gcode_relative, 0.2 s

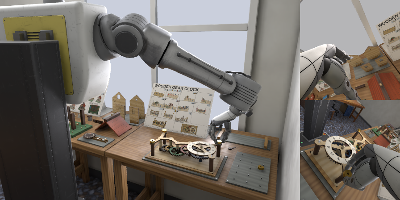R 491 -497 97, -1 -1 -100, -19 98 -1, 16, tips 16 35 134, 26 67 136, 6 65 135, -11 44 64. L 649 201 370, 0 0 -100, -100 0 0, 104, tips 9 10 133, 25 -112 135, 6 -113 135, -11 -113 131. Base. Camera -565 -525 607, 90 32 -29, 33 -94 -2

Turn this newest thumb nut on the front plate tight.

T1 G91 G1 X-0.2 Y-0.4 Z-0.2 A-0.3 B-0.1 C-25.1 S1.1
T1 M100 (ring) 0.0 0.2 -1.4
T2 G91 G1 X-0.2 Y-0.4 Z0.2
